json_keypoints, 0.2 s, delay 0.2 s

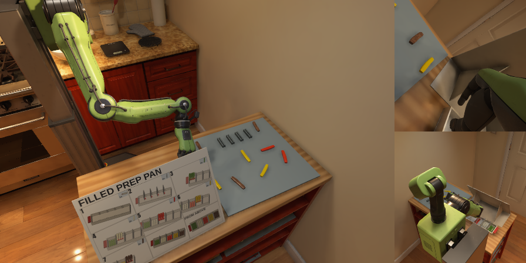R 307 -554 97, -36 -6 -93, 1 -100 6, 16, tips 15 25 124, 15 68 125, 7 44 74, -10 40 66. Base. Camera 113 -1113 830, 30 65 -69, 90 -44 -1
{"arm": {"points": [350.6, -546.9, 209.0, 307.2, -536.4, 96.2, 307.7, -572.5, 98.4], "thumb": [14.8, 24.8, 124.3], "index": [15.4, 68.2, 125.0], "middle": [6.6, 43.8, 74.4], "ring": [-9.9, 40.1, 66.2]}, "base": [0.0, 0.0, 0.000]}

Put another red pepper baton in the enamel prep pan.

{"arm": {"points": [350.2, -547.2, 209.2, 306.9, -536.4, 96.3, 307.4, -572.8, 98.5], "thumb": [14.8, 24.6, 124.3], "index": [15.2, 68.5, 125.1], "middle": [6.5, 43.5, 73.7], "ring": [-9.9, 40.1, 66.3]}, "base": [112.8, 0.0, 0.000]}
